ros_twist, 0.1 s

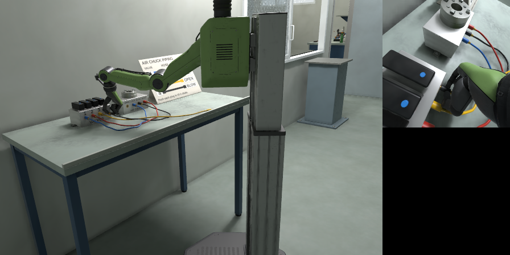R 646 -348 894, 42 28 -87, -54 -69 -48, 1, tips 16 35 105, 18 58 108, 6 45 62, -11 43 56. Base. Camera 57 1187 1343, 9 -94 -32, -100 -8 -4

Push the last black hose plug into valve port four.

twist: {linear: {x: 0.002, y: -0.005, z: 0.005}, angular: {x: 0.00, y: 0.00, z: 0.00}}
gripper: {position: 0.000}
thumb: {thumb_x: 0.000, thumb_y: 0.000, thumb_z: 0.000}
index: {index_x: 0.000, index_y: 0.000, index_z: 0.000}
middle: {middle_x: 0.000, middle_y: 0.000, middle_z: 0.000}
ring: {ring_x: 0.000, ring_y: 0.000, ring_z: 0.000}
cmd_vel: {linear: {x: 0.000, y: 0.000}, angular: {z: 0.00}}
